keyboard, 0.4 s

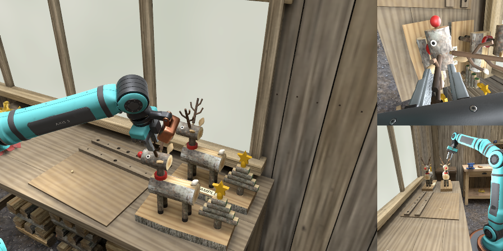R -108 568 854, 17 93 34, 30 -37 88, 26. Base. Camera 930, 1 50 86, 100 -1 0

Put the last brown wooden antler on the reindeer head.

> a9 r38 s13 z40
